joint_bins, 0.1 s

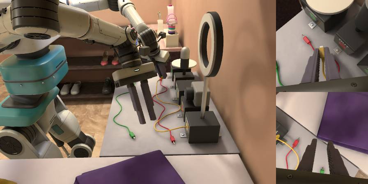R joints 111 36 -123 107 -104 84 -51, 505 -278 122, 26 -42 -87, -85 -52 0, 26. L joints 97 14 -119 80 -104 81 -54, 572 180 63, 27 42 -87, 84 -54 0, 12. Torso joints 337. Base. Camera 527 -859 529, -7 88 -47, 100 5 -5

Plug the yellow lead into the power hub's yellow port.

128 128 128 128 128 128 128 53 130 123 128 136 122 121 117 0 128 128 128 128
